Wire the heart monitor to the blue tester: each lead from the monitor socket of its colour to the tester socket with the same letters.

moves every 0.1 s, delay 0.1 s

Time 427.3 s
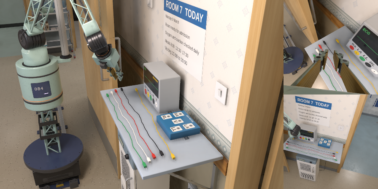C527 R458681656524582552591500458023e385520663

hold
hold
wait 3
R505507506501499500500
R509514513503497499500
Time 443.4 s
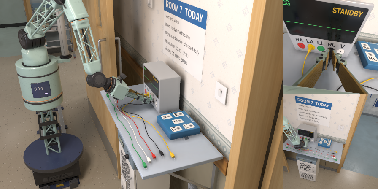C527 R502707628579554530535500406012e402554638

R520501508
hold
R513502505
hold
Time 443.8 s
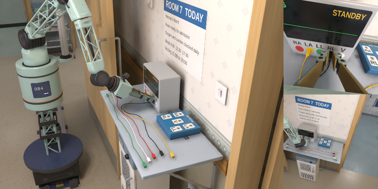C527 R506707631580552530535500406012e405555640

hold
R502502501
R500502501
hold
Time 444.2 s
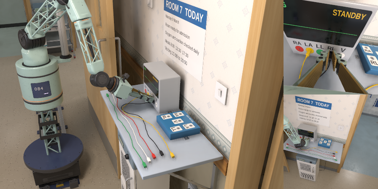C527 R506707631580552530535499406011e404555640

R500501501
hold
hold
R500501500500500500510
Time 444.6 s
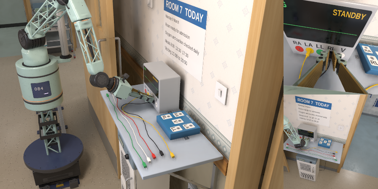C527 R506707631580552530535500406011e404555639

R500501500500500500509
hold
hold
hold
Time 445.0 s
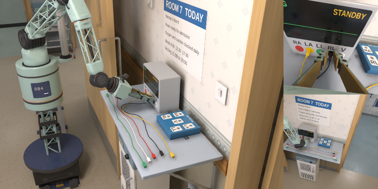C527 R506707631580552530535500406021e404555639

hold
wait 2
R493493498
R485486497500498500500
R476481503500492501500
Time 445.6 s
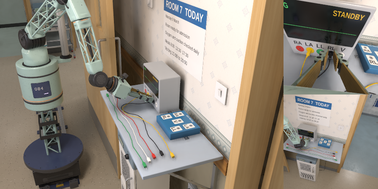C527 R502704630580551531536499407021e401553639

R472484512499486502500
R472491522498480502500
R474499530499475502500
R478506534499473502500
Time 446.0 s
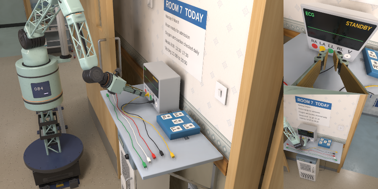C527 R491699638568554548559498419021e396549638

R478507534499472502500
R477507534500472502500
R477507534500472502500
R475505533501472501500
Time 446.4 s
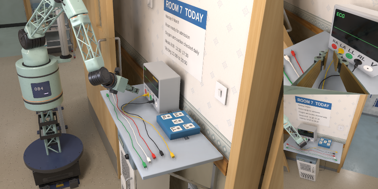C527 R480702653544557570586497448021e401553639

R474504532502472501500
R473505530503472501500
R472504529504472502500
R471503529504472502500
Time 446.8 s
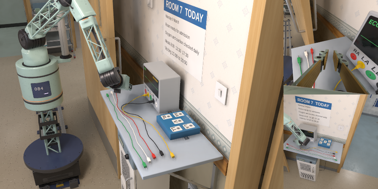C527 R468703666513555582599499485021e410559641

R471504529504473501500
R472505528504474501500
R475508524504477502500
R481511520503483502500
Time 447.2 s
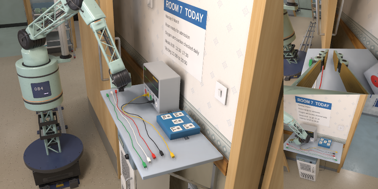C527 R458705676485552584598499518021e417563646

R488511515502489501500
R494508508
R499504503500498501500
hold
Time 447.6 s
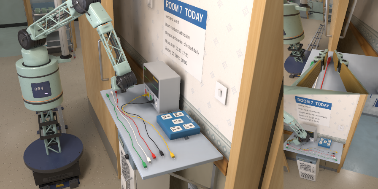C527 R453709681473550582595500531021e424568650

hold
hold
hold
hold
R499499500500504500505
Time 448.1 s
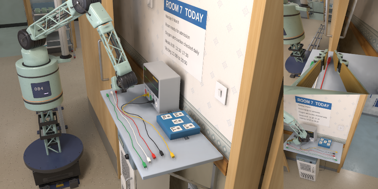C527 R453709681473550582595500531021e424568650

R499498499499509499500
R498498499499516499500
R498499499499521499500
R497500498499523499500
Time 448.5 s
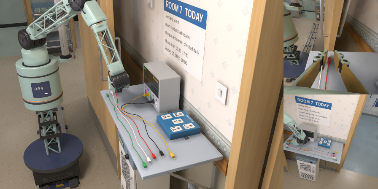C527 R453709681491551586599500510026e416562646

R497500499499525499500
R497499499499526500500
R497499498500526500500
R497500498501524500500
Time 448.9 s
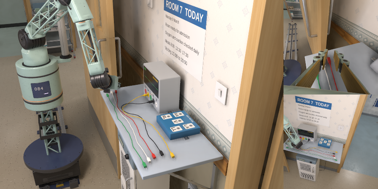C527 R451708681524551582596500472026e403554639

R497501498501521500500
R498501498501516500500
R498501499500510500500
R500501499500505500500
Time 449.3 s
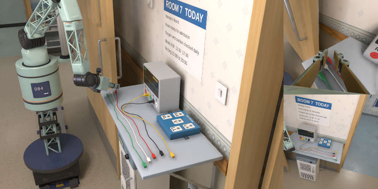C527 R450709680544550574586500449026e397552636

R500500500
hold
hold
hold
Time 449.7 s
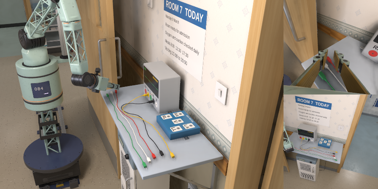C527 R450709680546550574585500448026e396551635

hold
hold
R500509501500499500500
R501517502
R501516502
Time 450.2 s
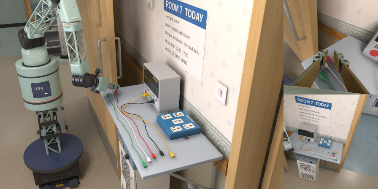C527 R450712680545550574586500448026e397553635

R500509501
R500504500
hold
hold
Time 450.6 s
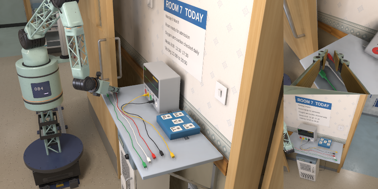C527 R451715680545549575586500449026e399557633

R500501500499500500474
hold
hold
hold
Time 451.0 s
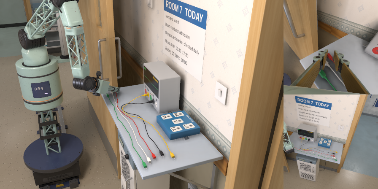C527 R451715681545550574586500448018e399557633

R500501500500500500500
hold
hold
R502496498500501500500
R505488494500504501500
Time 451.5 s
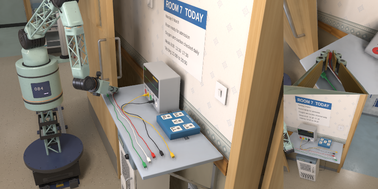C527 R451715680545550574586500448012e399556633

R513483490500509501500
R525485486500515500500
R534490483500520500500
R537493481500523499500
